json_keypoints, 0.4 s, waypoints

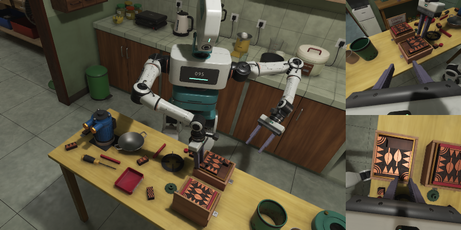R 475 42 85, 8 16 -98, 90 -44 0, 36. L 392 319 160, 52 -52 -67, -71 -71 0, 66. Base. Camera 1266 -99 1056, -76 -1 -65, -8 99 7
{"right": {"points": [465.6, 23.5, 203.1, 449.8, 54.6, 85.0, 499.8, 30.4, 85.0]}, "left": {"points": [329.7, 381.8, 240.3, 362.2, 288.7, 159.7, 422.8, 349.1, 159.7]}, "base": [0.0, 0.0, 0.000]}

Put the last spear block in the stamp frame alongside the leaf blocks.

{"right": {"points": [464.4, 19.5, 220.2, 448.7, 50.6, 102.1, 498.7, 26.4, 102.1]}, "left": {"points": [329.6, 381.7, 240.3, 362.1, 288.6, 159.7, 422.7, 349.0, 159.7]}}
